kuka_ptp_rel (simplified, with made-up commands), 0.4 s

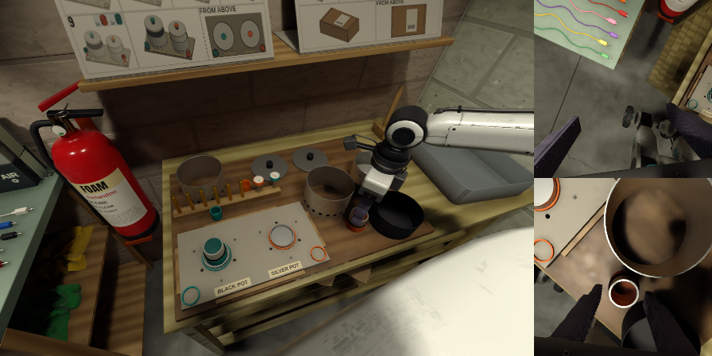R joints 85 87 -102 119 82 -75 4, 338 -410 839, 0 0 -100, 47 -88 0, 62. L joints 146 68 -112 106 -62 113 -115, 350 360 1158, 0 0 -100, 42 -91 0, 128. Torso joints 361. Base. Head -26 47. Camera 142 -35 1329, 61 -30 -73, -44 -90 0

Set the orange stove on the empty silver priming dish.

R: PTP_REL {A1 -3.06, A2 -1.45, A3 -1.69, A4 -1.73, A5 -2.22, A6 4.26, A7 0.49}
